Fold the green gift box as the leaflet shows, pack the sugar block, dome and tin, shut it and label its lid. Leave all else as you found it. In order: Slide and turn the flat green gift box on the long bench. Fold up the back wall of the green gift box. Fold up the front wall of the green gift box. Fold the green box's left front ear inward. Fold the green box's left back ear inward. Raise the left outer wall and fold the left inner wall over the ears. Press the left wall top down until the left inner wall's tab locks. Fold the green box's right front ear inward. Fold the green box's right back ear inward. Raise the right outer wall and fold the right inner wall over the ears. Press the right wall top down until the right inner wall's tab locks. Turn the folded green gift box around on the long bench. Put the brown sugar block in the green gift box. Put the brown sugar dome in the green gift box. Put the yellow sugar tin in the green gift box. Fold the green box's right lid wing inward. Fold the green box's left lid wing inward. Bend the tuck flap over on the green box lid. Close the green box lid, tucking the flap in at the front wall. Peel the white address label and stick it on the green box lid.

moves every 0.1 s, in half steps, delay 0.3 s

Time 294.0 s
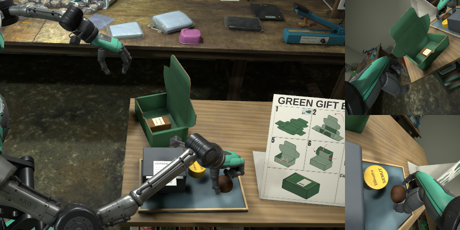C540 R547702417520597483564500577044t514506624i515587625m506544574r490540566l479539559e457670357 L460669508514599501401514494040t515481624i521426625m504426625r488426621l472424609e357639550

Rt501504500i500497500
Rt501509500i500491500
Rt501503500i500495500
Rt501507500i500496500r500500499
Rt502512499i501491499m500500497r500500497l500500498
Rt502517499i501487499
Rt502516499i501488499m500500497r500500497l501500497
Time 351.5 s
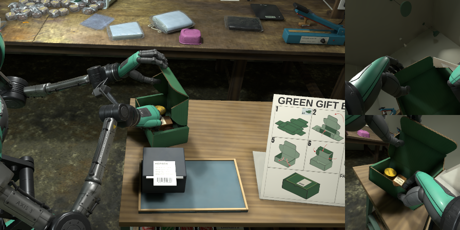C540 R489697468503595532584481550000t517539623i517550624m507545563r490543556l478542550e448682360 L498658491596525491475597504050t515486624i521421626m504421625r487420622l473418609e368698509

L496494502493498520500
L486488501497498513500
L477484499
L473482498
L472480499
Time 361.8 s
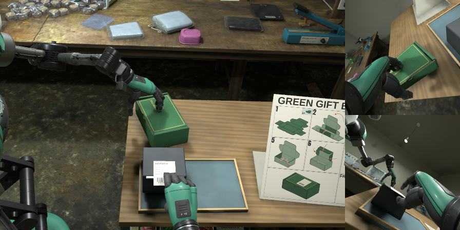C540 R504685400482547586490412546011t515529624i515566625m506543574r490540566l479539559e438683340 L487686477502600501404502473079t515501625i521406625m504408626r487405621l472404607e403668525

Rt500504500i500495500 L504478511500536506500m500492499
Rt500504500i501495500 L506480518503538505500m500494499
Rt500504500i501495500 L507482519503540505500
Rt500505500i501495500 L507482525502538507500
Rt500505500i500496500 L509484529500538506500
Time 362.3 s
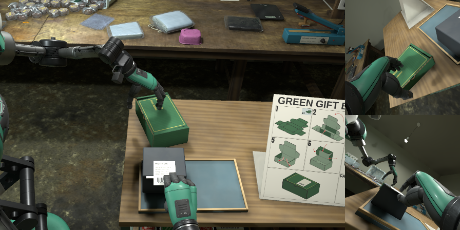C540 R504686400482547586490412546000t515536624i516558626m506543574r490540566l479539559e437684340 L487681479497600502400497494079t515501625i521406625m504409626r487405621l472404607e403665527

Rt500503499i500496499 L511486533502538504500
Rt501508497i502490496m500500498r500501498l500501498 L511488539502538504500
Rt502513494i503487494m500500497r500500497l501500497 L511490542503540505500
Rt501515494i502488494m500500497r500500497l501500497 L512492545503540505500
Rm500500497r500500497l501501498 L515492547503538505500
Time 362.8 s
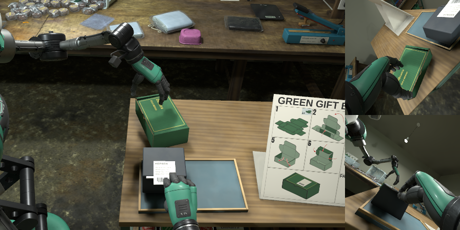C540 R504686400482547586490412546000t515539625i516553626m506543574r490540566l479539559e437684340 L489677485493600506404492528080t515501625i521406625m504406625r487405621l472404607e403661530

Rm500500497r500500497l500500498 L515496547500536506500
Rt502512495m500500497r500500497l500500498 L509498529500524503500
Rt502511496i503486495m500500497r500500497l500500498 L504500511
hold
Rm500500497r500501498l500501498
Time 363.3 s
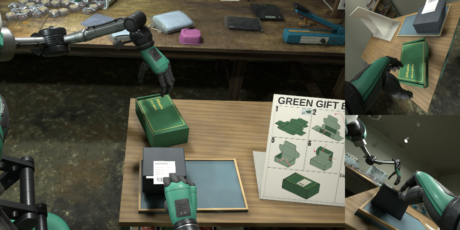C540 R504685400482547586490412546000t515542624i516553625m506543569r490540561l479540555e437684341 L492675497491599511420486559080t515501625i521406625m504406625r487405621l472404607e405656531

L498498499
hold
Ri500486494m500501498r499501499l500501499e501492490
Re501482477
Re505474470
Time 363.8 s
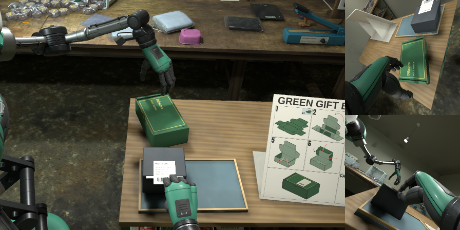C540 R504685400482547586490412546000t516541624i519553626m506543565r491541558l479540552e437684341 L493675499491599511423486562080t515501625i521406625m504406625r487405621l472404607e406656530

Rm500501499r500501499e506472468
R498498499e505476473
R498488496
R499480492
R501474487e498500499
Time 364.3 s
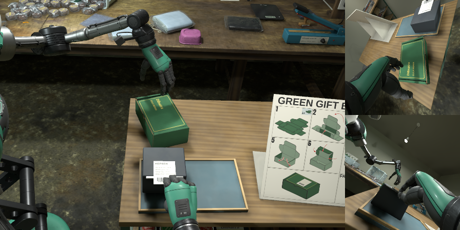C540 R504685400482547586490412546000t515541624i516553625m506545563r490542557l478541551e438679335 L493675499491599511423486562080t515501625i521406625m504406625r487405621l472404607e406656530

R499476486e499504502
R499478486e499504502
R500478484e498500499
R500476482
R500472476
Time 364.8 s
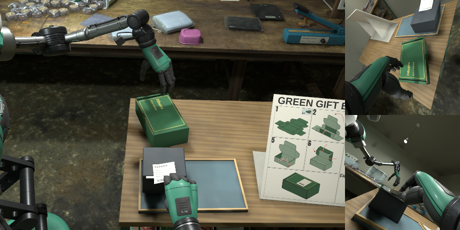C540 R504681398482547586490412546000t515542624i517552625m506545563r490542556l478541551e438678333 L493675499491599511423486562080t515501625i521406625m504406625r487405621l472404607e406656530

R499462467
R500456479502504501500e492498491
R503456521502516501500e483516498
R502466568500528500500
R494482601500538500500
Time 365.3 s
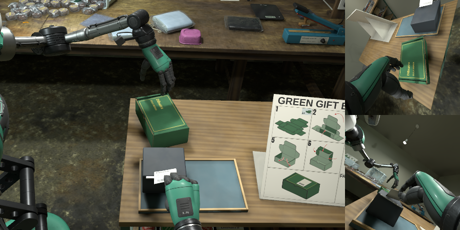C540 R504674392482547586490412546000t515542624i517552625m506545563r490542556l478541551e438676331 L493675499491599511423486562080t515501625i521406625m504406625r487405621l472404607e406656530

R484498619500544500500
R477506631503548500500e438542504
R473506635503550500500
R472506632501552498500e469514499
R476506619501550498500e498490487
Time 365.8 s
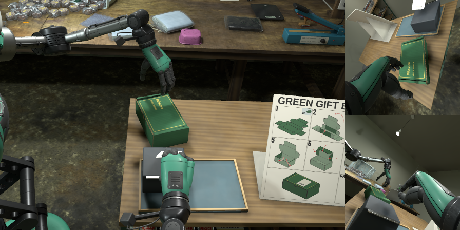C540 R505668410504548588503412548000t515542623i517552625m506545563r490542556l478541551e429683331 L493675499491599511423486562080t515501625i521406625m504406625r487405621l472404607e406656531

R481502589503540500500e527466475
R483500565504528498500e557434465
R487502552504524498500e579410468
R492504543501524498500e573424489
R495512551499532502500e559472530
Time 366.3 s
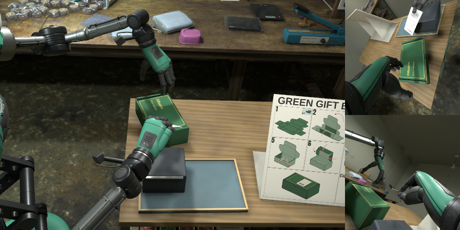C540 R500669440539548579521412542000t515542623i517552625m506545563r490542556l478541551e425684329 L493675499491599511423486562080t515501625i521406625m504406625r487405621l472404607e406656530

R489518580499544502500e551530581
R483520602499552502500e533576632
R483522607497556503500
R485516588499548502500
R491506547500526500500
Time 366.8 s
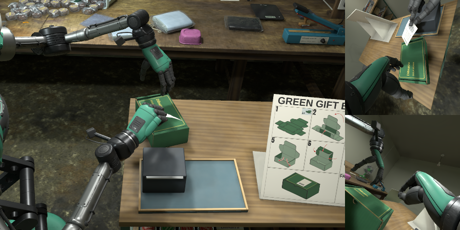C540 R498671455559546566531411533000t515542623i517552625m506545563r490542556l478541551e442673333 L493675499491599511423486562080t515501625i521406625m504406625r487405621l472404607e406656530

hold
R501498496500502500500
R500498497
hold
R499502507 L501502498
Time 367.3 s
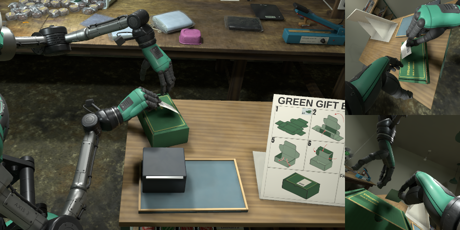C540 R496674472576547544541412524000t515542623i517552625m506545563r490542556l478541551e443687360 L493675499491599511423486562080t515501625i521406625m504406625r487405621l472404607e406656530

R501508517500504500500 L505504488
R501512520500506500500 L510504479
R500514516500506500500 L513504476
R500514506499504502500 L511506478
R497516500498502506500 L510506477
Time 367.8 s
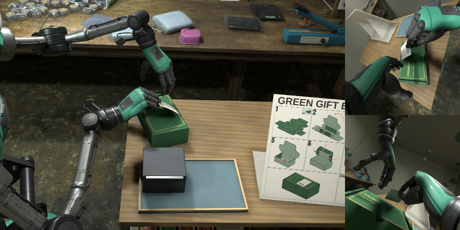C540 R496675473577547543541412523000t515542623i517552625m506545563r490542556l478541551e443688362 L493676498491599511423486562080t515501625i521406625m504406625r487405621l472404607e406656530

R495514496495502509500 L510506477
R494512495495500512500 L510504477
R494512495495500512500 L511504478
R494512495494500513500 L511506478e514494491
R494512495492500512500 L509506481500502500500
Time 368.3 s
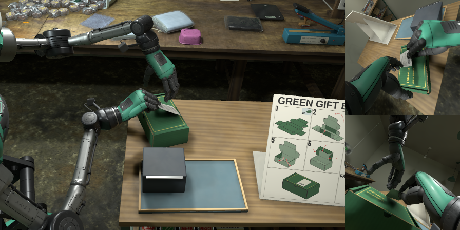C540 R496679475577551540545414523000t515542623i517552625m506545563r490542556l478541551e441689365 L496677492491599511423486562080t515501625i521406625m504406625r487405621l472404607e409657527

R495512496492500512500
R495516496494500513500 L501504493
R497514497494500513500 L501512490
R497512497494500510500 L500520484
L500524482
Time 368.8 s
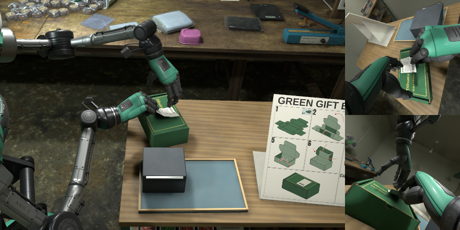C540 R494683473571561536554421528000t515542623i517552625m506545563r490542556l478541551e441689364 L499678487491599511423486563080t515501625i521406625m504406625r487405621l472404607e412656525

L500520484
hold
hold
hold
hold
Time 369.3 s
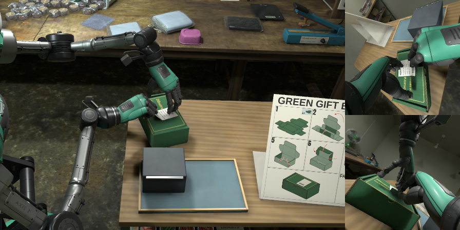C540 R494686473566567534559426531000t515542623i517552625m506545563r490542556l478541551e441689364 L499683484491599511423486563080t515501625i521406625m504406625r487405621l472404607e412658523

hold
L497498500
hold
hold
hold
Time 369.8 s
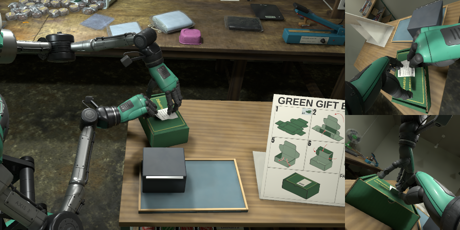C540 R494686473566567534559426531000t515542623i517552625m506545563r490542556l478541551e441689364 L499683484491599511423486563080t515501625i521406625m504406625r487405621l472404607e412658523

hold
L500506500
L500512500
L498514499
L498516499
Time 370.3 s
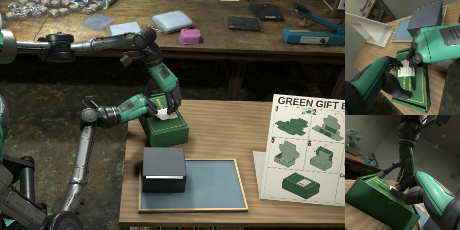C540 R494686473566567534559426531000t515542623i517552625m506545563r490542556l478541551e441689364 L499683484491599511423486563080t515501625i521406625m504406625r487405621l472404607e412658523

hold
L499514502i500499500m500498501
Li500498500
Lm500497501
hold
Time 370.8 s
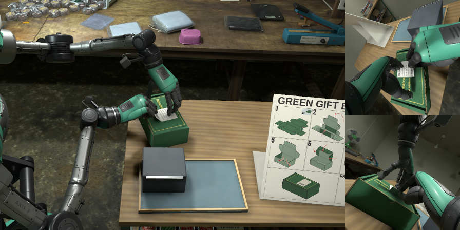C540 R494686473566567534559426531000t515542624i517552625m506545563r490542556l478541551e441689364 L499684483493599510423488563079t515501625i521407625m504407625r487405621l472404607e411659524

hold
R502496501t501506498i501492497 Li500497500m500496501
R503494503t500501500i500499500 L499516502
R503494503t500499500i500501500
R504496501t500499500i500502500 Lm500496501
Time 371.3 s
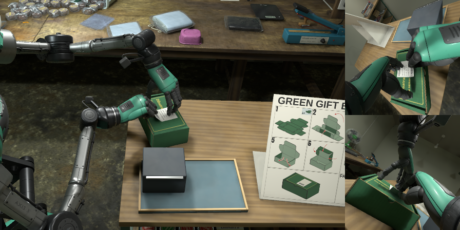C540 R494686473566567534559426531000t515542624i517552625m506545563r490542556l478541551e441689364 L499684483493599510423488563079t515501625i521407625m504407625r487405621l472404607e411660524

R504498501t501499500i500503500 Lm500496501
Rt501498499i500503500 Li500497499m500495501
Rt501494500i499507500m500500502r500499502l500499502
Rt501493500m500499507r500499504l500499503 Li500497499
Rt500494500m500499505l500499503 Li500499500
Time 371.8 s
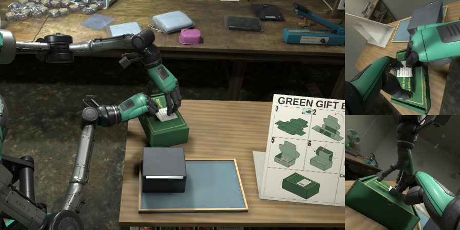C540 R494685473566567534559426531000t515539624i517554625m506545563r490542556l478541551e442689365 L499684483494599510423489563080t515501625i521407626m504407625r487405621l472404607e411660524

R502500501500500503500t500495500m500499507r500499506l501497503 Li500501501m500494501
R503500500495500512500l501498503 Li500502501
R504498501489500522500i500501500m500500505r500499505l501499503
R504496501485500527500t500501500m500500502r500500502 Li500503500m500493501
R502496504486498528500m500500502e509496529
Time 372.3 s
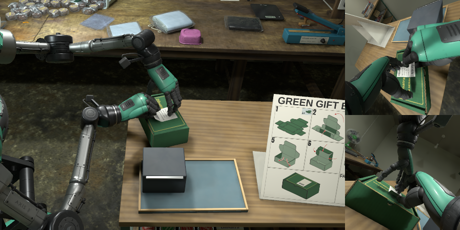C540 R494685473566567534560426531008t515530624i516561625m506544569r490541561l478539555e442689365 L499684483494599510423489563081t515501625i521404625m504407625r487405621l472404607e411660524

R497494503486498528500r500500501l500500501e456538557 Li500503500
R497496500486500528500t500501500e410564586 Lm500492501
R492500493489500522500t501502500e412550577 Li500502500
R489502491491500516500t500502500l500501501e444524549 Lm500491501
R488500490t500502500e472512520 Li500500501
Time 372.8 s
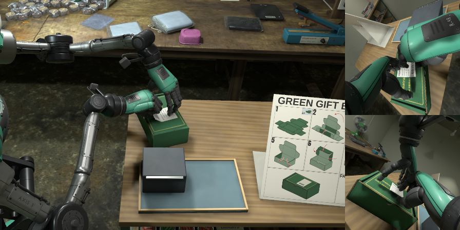C540 R494685473549583526574444538008t514530624i516562625m506544574r490540566l479538558e441690372 L499684483494599510423489563080t515501625i521405625m504408625r487405621l472404607e411660524

R485500490 Li500499500
R482498490 Lm500492501
R482496490
R484494491 Li500499500
R488492487499502502500
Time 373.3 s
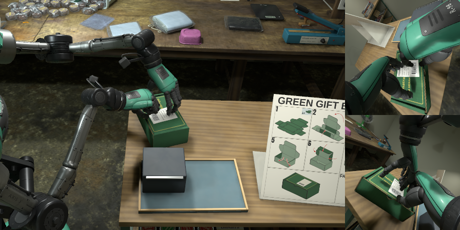C540 R490684471539590521580456541006t515532624i516562625m506544574r490540566l479539559e428697383 L499684484494599510423489563079t515501625i521407626m504406625r487405621l472404607e411660524

R501484459497506503500e495502490
R516474429496508507500e480508499 Lm500491501
R524468415496510510500e466512515
R524468412496512510500e464510529
R525468413495514509500e471504536
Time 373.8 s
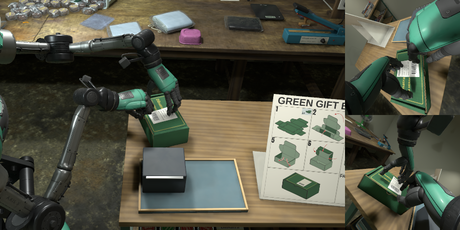C540 R487682466539590519581457540006t515532624i516562625m506544574r490540566l479539560e426699381 L499684484494599510423489563080t515501625i521406625m504406625r487405621l472404607e411660524

R526470412495514509500e482498540
R526468412495512509500e493494542 Lm499490500
R523472419495512509500e508490531
R515482452498510506500
R507492482
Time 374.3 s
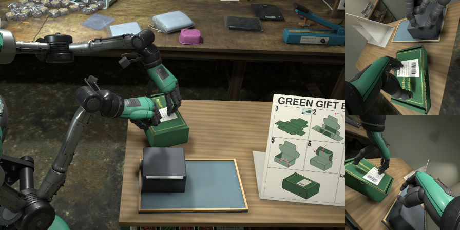C540 R492673443533593513588464533006t515532624i516562625m506544574r490540566l479539560e418700388 L499684484494599510423489563080t515501625i521406625m504406625r487405621l472404607e411660524

hold
hold
Lm500490501
hold
L497516497505500507500
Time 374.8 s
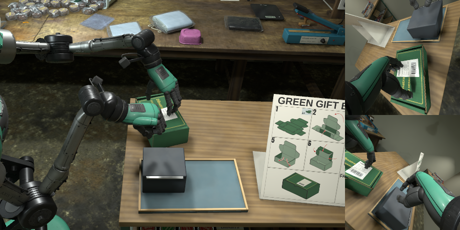C540 R495669432530595510591469527006t515532624i516562625m506544574r490540566l479539560e419699391 L499684484494599510423489563081t515501625i521405625m504406625r487405621l472404607e411660524

L491514498
L485514495503500508500
L481512494502500510500
L484512494m503494501
L490514496503502508500m503498501
Lm504501501
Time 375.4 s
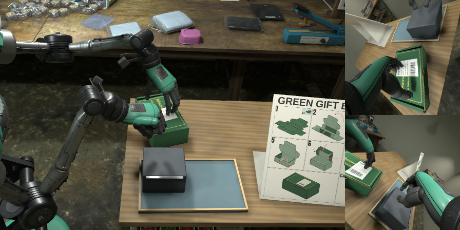C540 R495669432530595509591469528006t515532624i516562625m506544574r490540566l479539560e420699391 L497684483493599511423487562082t515501625i521406625m502402625r487405621l472404607e410660524

Lm504503501
L497514500502500507500m504505501
L497514500m503506501
Lm502507501
L492514501m501508501
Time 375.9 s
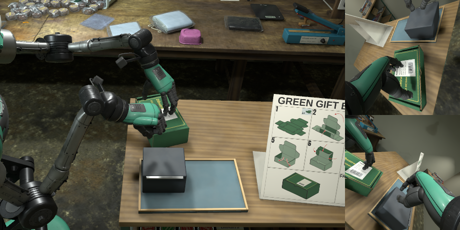C540 R495669432530595509591469527006t515532624i516562625m506544574r490540566l479539560e420699391 L496684483491599512423486562084t515501625i521406625m503398625r487405621l472404607e410660525

L481514497m501508501
L476512495m501508501
L473512495m501507501
L473510495
L471510494m500504501
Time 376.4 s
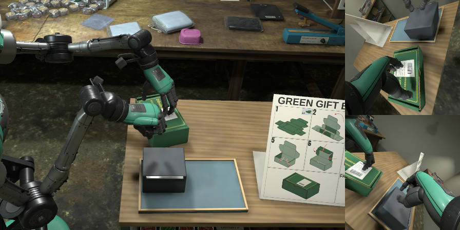C540 R495669432530595509591469527006t515532624i516562625m506544574r490540566l479539560e420699391 L494684482491599512423486562082t515501625i521405625m505403625r487405621l472404607e409660525

L473510492m500502501
L473510492502502504500m500500501
L473510492i501502500
L473510492m500498500
L478510494m500497500
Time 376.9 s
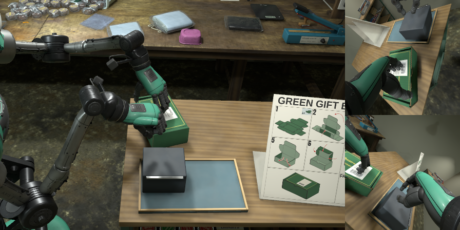C540 R495669432530595509591469528006t515532624i516562625m506544574r490540566l479539560e420699391 L488684480490599512423485562079t515501625i520405625m505410626r487405621l472404607e406662527

L487510497
Li500499500m500498501
L497510500m501498501
hold
Lm501497501
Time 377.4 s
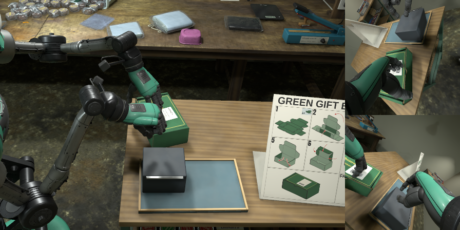C540 R495669432530595509591469528006t515532624i516562625m506544574r490540566l479539560e420699391 L483685478491599512423485562079t515501625i521407625m504407625r487405621l472404607e403663529

hold
L500494500500500503500m501496501
L499484502
L500472503
L500462506m500501500
L500456516
L498458530m499502499
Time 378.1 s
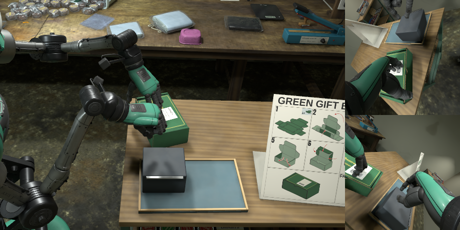C540 R496669432530595509591469528006t515532624i516562625m506544574r490540566l479539560e420699391 L483683479490599512423484562081t515501625i521406625m505404626r487405621l472404607e403662529

L495458549
L493458566
R500500500 L490454582
L488454593
L488466577
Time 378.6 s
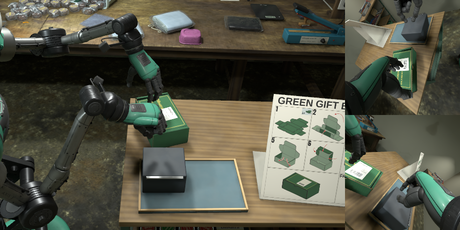C540 R495669432530595509591469528006t515532624i516562625m506544574r490540566l479539560e420699391 L482672486489599512423484562080t515501625i521406625m504406625r487405621l472404607e404658531

L493482542
hold
hold
hold
hold
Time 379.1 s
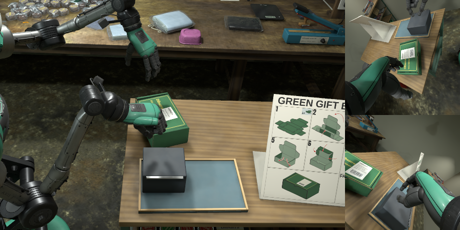C540 R495669432530595509591469528006t515532624i516562625m506544574r490540566l479539560e420699391 L480664503489599512423484562080t515501625i521406625m504406625r487405621l472404607e399653536

hold
hold
hold
hold
hold
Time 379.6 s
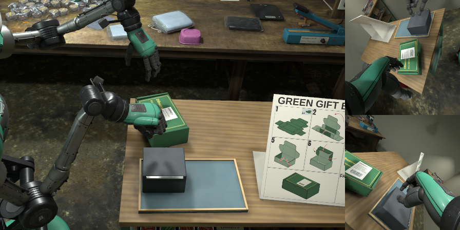C540 R496669432530595509591469528006t515532624i516562625m506544574r490540566l479539560e420699391 L480664503489599512423484562080t515501625i521406625m504406625r487405621l472404607e399653536

hold
hold
hold
hold
hold
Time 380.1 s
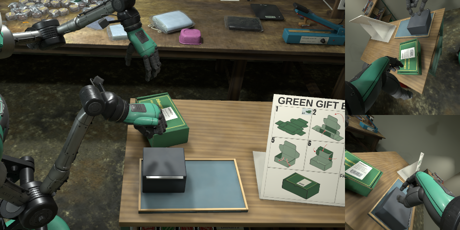C540 R496669432530595509591469528006t515532624i516562625m506544574r490540566l479539560e420699391 L480664503489599512423484562080t515501625i521406625m504406625r487405621l472404607e399653536

done
